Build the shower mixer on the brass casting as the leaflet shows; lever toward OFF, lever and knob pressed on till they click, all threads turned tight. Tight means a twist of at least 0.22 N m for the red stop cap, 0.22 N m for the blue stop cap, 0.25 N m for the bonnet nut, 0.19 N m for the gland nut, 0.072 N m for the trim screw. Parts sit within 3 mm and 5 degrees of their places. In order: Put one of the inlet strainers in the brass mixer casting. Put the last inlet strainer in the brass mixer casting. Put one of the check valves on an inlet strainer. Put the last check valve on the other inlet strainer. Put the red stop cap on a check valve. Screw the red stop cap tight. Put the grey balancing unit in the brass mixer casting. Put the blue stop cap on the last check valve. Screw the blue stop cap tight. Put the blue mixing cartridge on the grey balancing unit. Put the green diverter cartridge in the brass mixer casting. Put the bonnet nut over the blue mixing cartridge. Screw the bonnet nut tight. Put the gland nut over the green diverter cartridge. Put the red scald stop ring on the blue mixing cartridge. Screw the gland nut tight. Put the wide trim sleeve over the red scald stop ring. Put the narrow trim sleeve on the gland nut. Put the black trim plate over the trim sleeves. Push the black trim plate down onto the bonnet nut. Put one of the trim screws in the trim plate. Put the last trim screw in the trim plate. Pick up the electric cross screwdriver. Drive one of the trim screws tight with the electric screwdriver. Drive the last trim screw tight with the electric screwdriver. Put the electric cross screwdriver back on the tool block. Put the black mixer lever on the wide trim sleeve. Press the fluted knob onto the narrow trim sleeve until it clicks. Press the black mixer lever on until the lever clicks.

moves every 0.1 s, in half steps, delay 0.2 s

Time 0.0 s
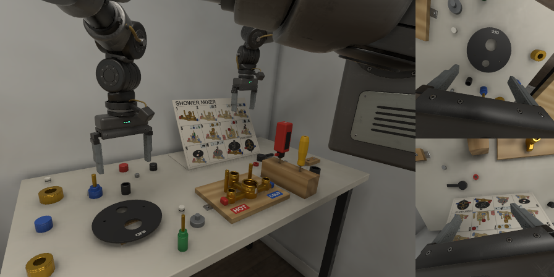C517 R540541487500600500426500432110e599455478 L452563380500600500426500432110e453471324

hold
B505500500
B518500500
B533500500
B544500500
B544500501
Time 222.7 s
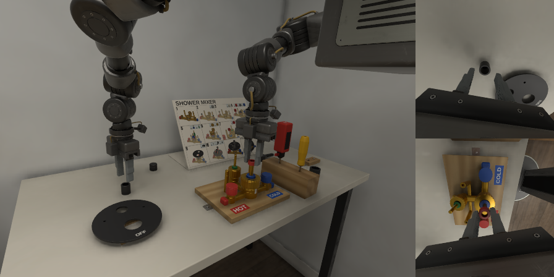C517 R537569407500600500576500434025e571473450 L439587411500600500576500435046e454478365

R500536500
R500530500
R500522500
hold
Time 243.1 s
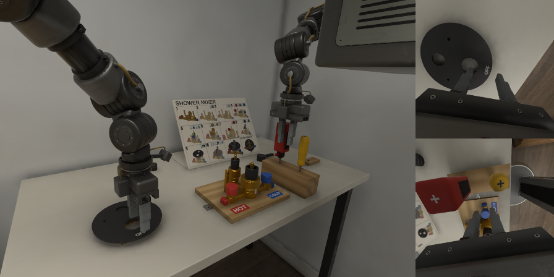C517 R567558425500600500564500423023e595459470 L464590361500600500565500424051e439476325

L501534503
L502540501
L500532500
L500518500
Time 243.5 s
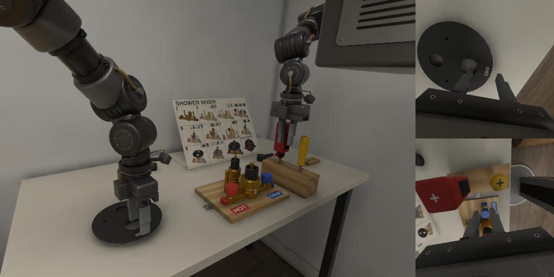C517 R567557425500600500564500423023e595459470 L464593361500600500565500424051e440478326

hold
hold
L500498500500498500474
hold
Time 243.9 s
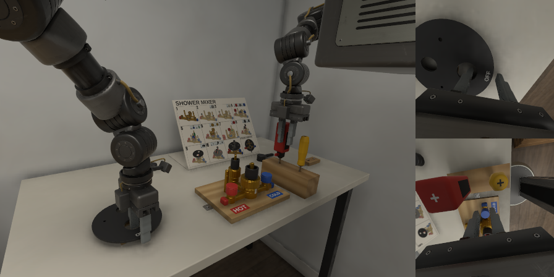C517 R566557425500600500564500423023e595459470 L464597361500600500565500424051e441481327

L500500500500500500500
L500500500
hold
hold
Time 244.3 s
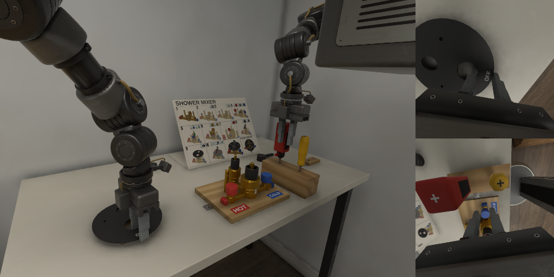C517 R567557425500600500564500423023e595459470 L464597361500600500565500424034e441481326

R500484500 L502478501
R502464501 L507454503
R503436503 L530432517
R506418507500502500500 L560422527500502500500
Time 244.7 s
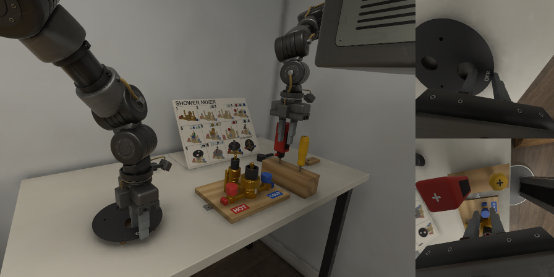C517 R566556425500600500564500423023e595458470 L464594361500600500565500424034e441480326

R510416513500504500500e520418504 L585428540500504500500
R514430519500504500500 L598442545500504500500
R514456519500504500500 L605456550499504502500e527494611
R510474517498504499500 L608460552500506500500e540496623
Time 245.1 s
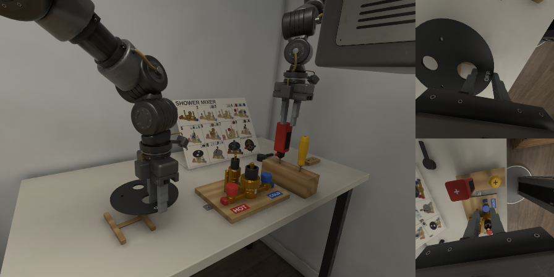C517 R568540427500600500563500422023e597445471 L477581367500600500564500423034e440474331

R507490509 L607464551e550496625
L607464549500504500500
R501500498 L607464549500504500500
L609464550500504500500
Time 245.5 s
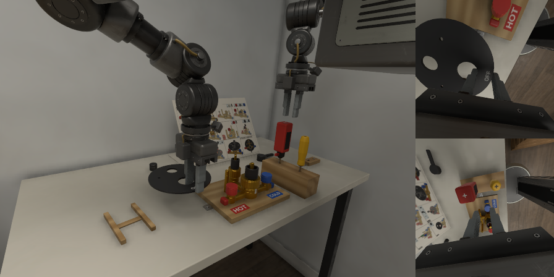C517 R569536430500600499561499421023e602439473 L498573377500600500562500421034e447473354

L607464551500504500500
L607464551500506500500
L605466550e599472595
L606468548500504500500e609456593
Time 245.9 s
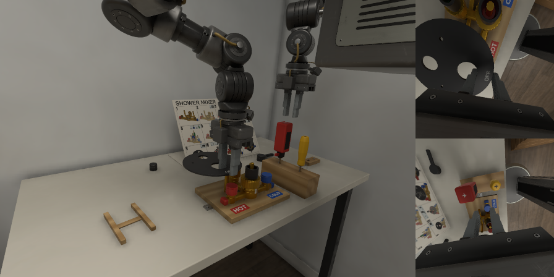C517 R569536430500600499561499421023e602439473 L519566387500600500559500419033e462472378

L596480544502504501500e600462576
L582498536503504499500e582488552
L547516522
L516524509
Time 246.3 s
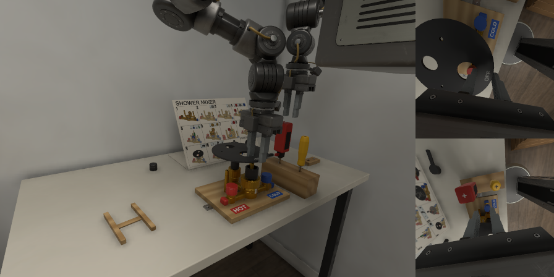C517 R570536430500600499561499421023e602439473 L539561396500600500557500418033e483465396

L498520499500500500500
L496508498
hold
hold
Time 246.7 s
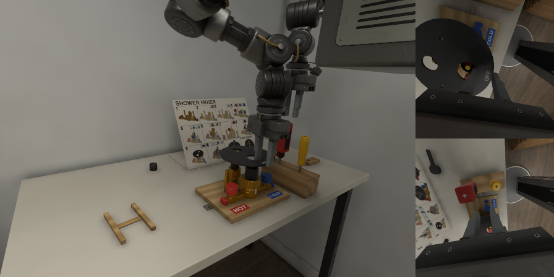C517 R569536430500600499561499421023e602439473 L543565398500600500556500417033e489468399

hold
hold
L500518500
L500534500500498500500
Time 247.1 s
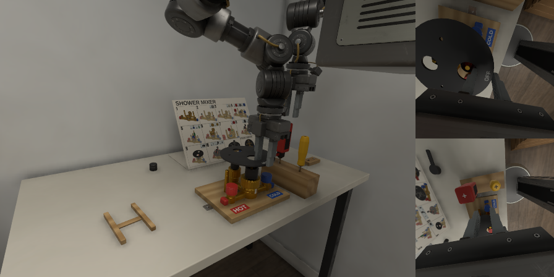C517 R570536430500600499561499421023e602439473 L543565398500600500556500417033e489468399

L503534499
L502518501
L502508501502500501500
L500506500
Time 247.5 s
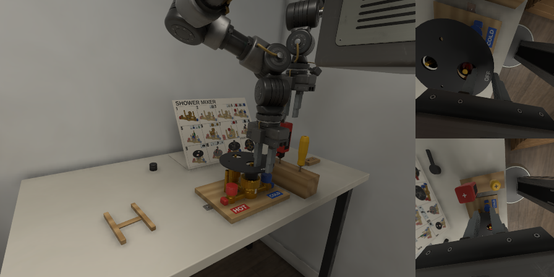C517 R569536430500600499561499421023e602439473 L543570398500600499557499418033e489473398

hold
hold
hold
hold
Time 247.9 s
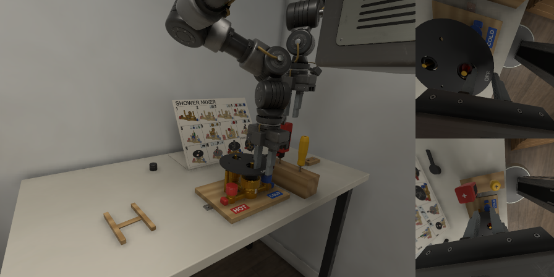C517 R569536430500600499561499421023e602439473 L543571398500600500557500418033e490474398

L500500500500500500510
L500500500500500500508
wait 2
L498490499500496500500
L498474499500492500500
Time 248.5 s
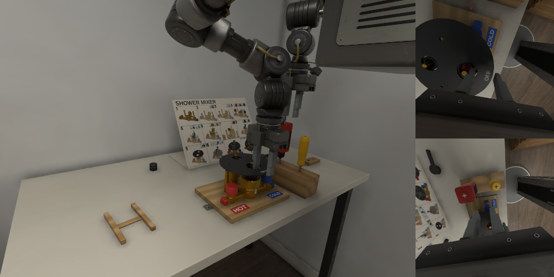C517 R569536430500600499561499421023e602439473 L543571399500600500557500418041e489474398

L492466499500472500500
L481472499500442500500
R496510498 L470484498500418500496
R488528497500502500500 L466492499500410500500
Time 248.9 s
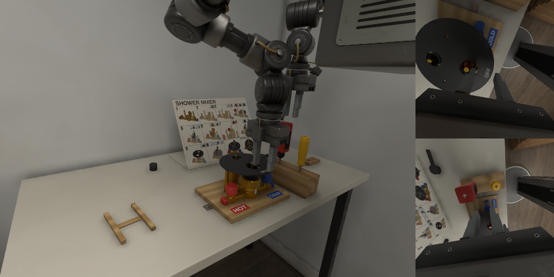C517 R569536430500600499561499421023e602439473 L543568399500600500560500420041e488471398

R477556497 L466496499500408500494
R467582495502504501500 L468498500500408500500e471500481
R464602494502506501500 L468500500500406500500e469498481
R460608492500506500500 L470502500500406500500
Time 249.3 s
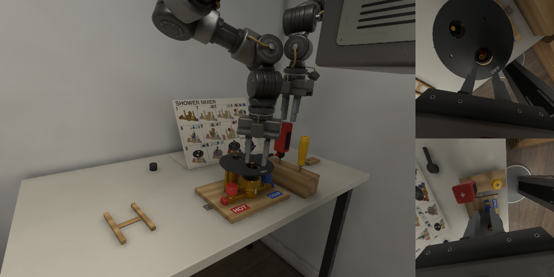C517 R567541429500600499561499420023e600444473 L537565398501600500596500471035e481471394

R462602493500504500500 L470502500500408500497
R464594494500504500500e471576477 L468502498500408500500e478488484
R473576493e477558477 L468502498500406500500e479480489
R480550496501502503500 L468500500500408500500
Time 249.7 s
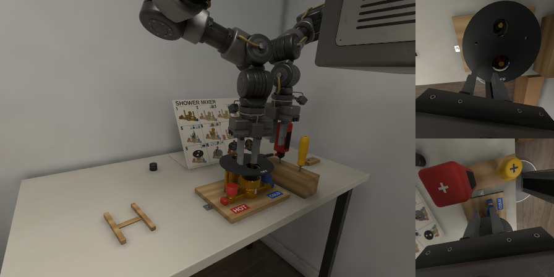C517 R560561428501600499558499418023e593462469 L530565398501600500594499534032e476472390

R490528498501502503500 L470500500500408500496
L468500500500406500500
L468502498500406500500
L468504498500408500500
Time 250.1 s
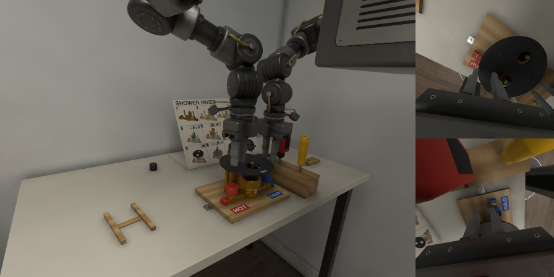C517 R555573427500600500556500417023e589471466 L524565398500600501556499583028e471469386

L470506498500408500497e477504477
L470508500498408499500
L470514498498414499500
L475522498500426500500
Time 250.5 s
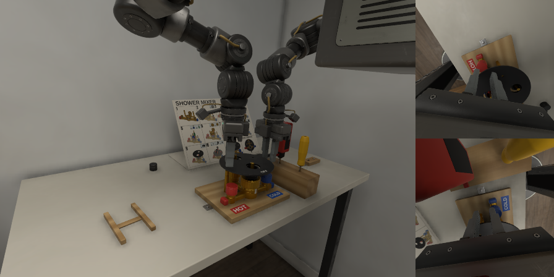C517 R555573427500600500556500417023e589471466 L518566398500600501495499600025e465471381

L481530499502448501500
L492530499500474500500
L498524499
hold
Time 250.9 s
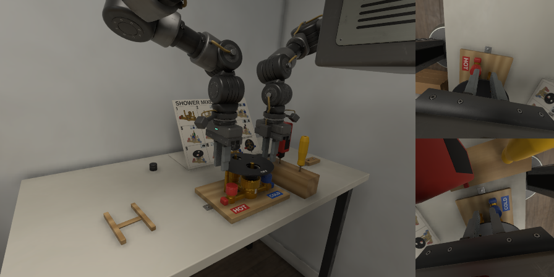C517 R555573427500600500556500417023e589471466 L513570398500600500446500584025e462475376

hold
hold
L500500500
R498500499
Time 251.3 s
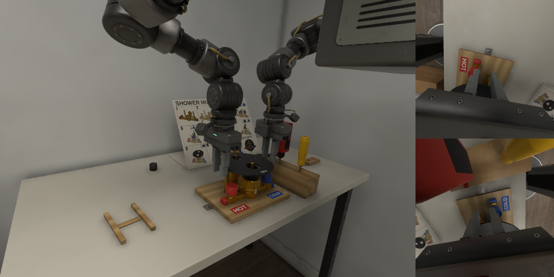C517 R555573427500600500556500417023e589471466 L512573398500600500444500583025e462478376

R493500495 L507500505
R487500490 L513500510
R487500490 L515500511
R490500494 L511500509
R493500495 L507498505
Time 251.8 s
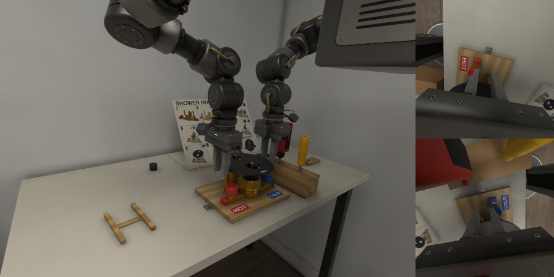C517 R554573426500600500556500417023e588471465 L513573398500600500444500583025e463478377

R493500495 L507498505
R493498497
R490496498499498502500 L506496507503498499500
R489496500499496502500 L504496506
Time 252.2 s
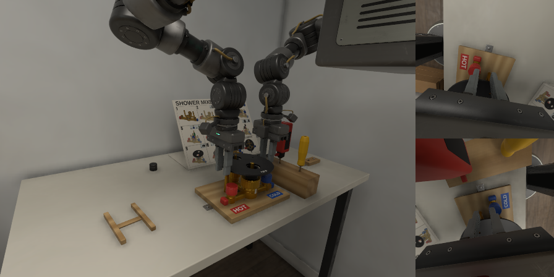C517 R553573426500600500556500417023e587471464 L514573399500600500444500583026e465478378

R489496500 L504496506501498498500
R490500498497496501500 L504500506501498498500
R493502497 L507502505
R493504495 L507504505
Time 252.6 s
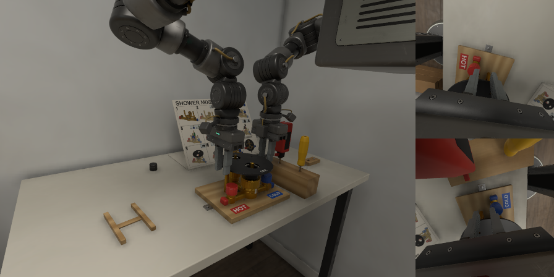C517 R553573426501600501557500418023e586471464 L514573399499600499442500582026e465478378

R493506495 L507506505
R493508495 L507506505
R494506493 L507506505
R494504493 L507504505
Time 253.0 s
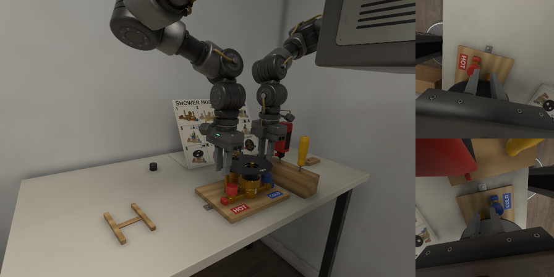C517 R552574427501600500558499418023e586471464 L514574399499600499442500581026e465479378

hold
hold
hold
R493498495
